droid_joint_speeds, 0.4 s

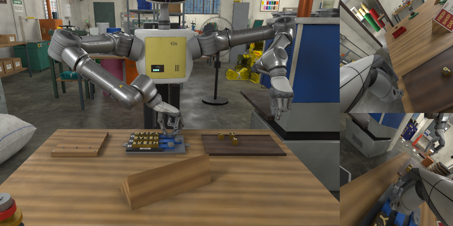R joints 85 52 -104 101 -55 29 127, 513 -35 41, -1 1 -100, -3 100 1, 20, tips 16 33 134, 27 69 136, 6 70 134, -11 47 60. L joints 80 91 -96 126 51 -43 68, 604 372 132, 0 -1 -100, -100 9 0, 14, tips 15 -29 134, 16 -73 136, 7 -47 80, -11 -43 71. Torso joints 655. Base. Camera 1478 -184 478, -93 14 -34, 15 99 0

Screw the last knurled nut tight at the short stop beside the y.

[-0.12, -0.48, 0.34, -0.77, 0.28, 1.61, -1.89, 0.74, -0.002, -0.011, 0.000, -0.001, 0.012, 0.001, 0.000, 0.011, 0.002, 0.000, 0.000, 0.000, 0.00, 0.00, 0.00, 0.00, 0.00, 0.00, 0.00, 0.86, 0.000, 0.000, 0.000, 0.000, 0.000, 0.000, 0.000, 0.000, 0.000, 0.000, 0.000, 0.000, 0.000, 0.000, 0.000, 0.000]
